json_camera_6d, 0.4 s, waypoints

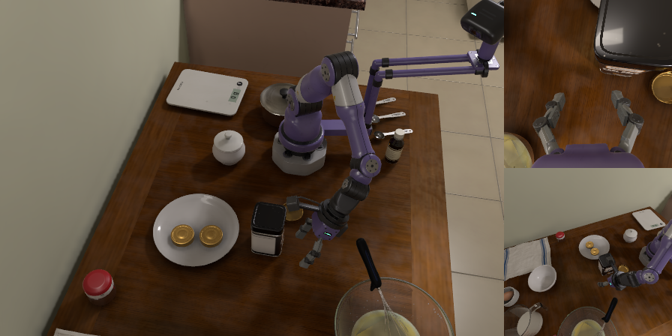R 111 184 1127, -47 68 56, -3 -65 76, 73. Camera 1037, 0 -65 -76
{"arm": {"position": [0.111, 0.184, 1.127], "rotation": [-0.885, -0.337, -0.322, -0.031, -0.648, 0.761], "gripper": 0.073}}

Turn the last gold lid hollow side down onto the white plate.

{"arm": {"position": [0.116, 0.100, 1.212], "rotation": [-0.580, -0.469, -0.666, -0.166, -0.732, 0.660], "gripper": 0.073}}
